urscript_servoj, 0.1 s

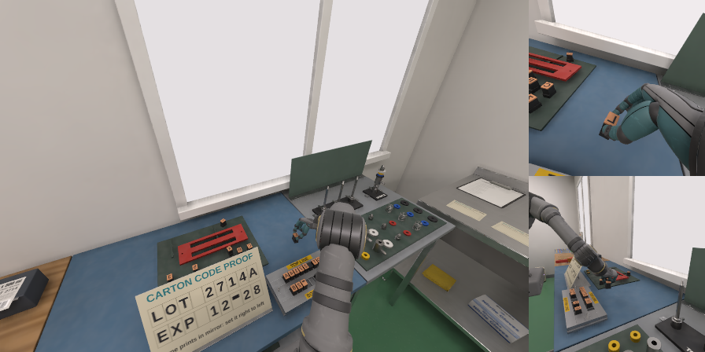R joints 45 43 -7 89 65 55 -70, 475 -260 98, 7 51 -85, 98 -18 -3, 9, tips 13 24 104, 13 53 105, 5 38 52. Torso joints 586. Base. Head -26 31. Camera 20 118 741, 77 -38 -52, -45 -90 0
servoj([0.7774, 0.7473, -0.1162, 1.5546, 1.1281, 0.9620, -1.2260])
rq_move(227)
set_thumb([0.013, 0.024, 0.104])
set_index([0.013, 0.053, 0.105])
set_middle([0.005, 0.038, 0.052])
set_torso([0.586])
set_base([0.000, 0.000, 0.0000])
set_head([-0.4615, 0.5458])

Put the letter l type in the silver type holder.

servoj([0.9340, 0.8210, -0.1538, 1.4701, 1.0455, 1.1842, -1.3471])
rq_move(255)
set_thumb([0.014, 0.038, 0.100])
set_index([0.015, 0.039, 0.100])
set_middle([0.005, 0.037, 0.053])
